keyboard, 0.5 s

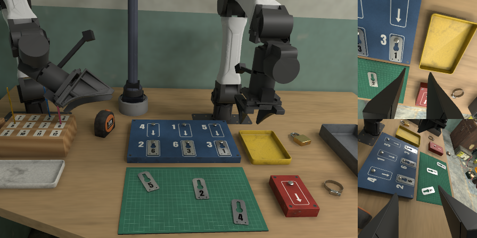R -157 303 668, 84 53 -12, 24 -56 -79, 75. L 204 365 680, 0 100 -8, 100 1 6, 43. Camera 478, 3 48 88, 100 -5 0

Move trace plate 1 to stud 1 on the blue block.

L> a46 f40 s5
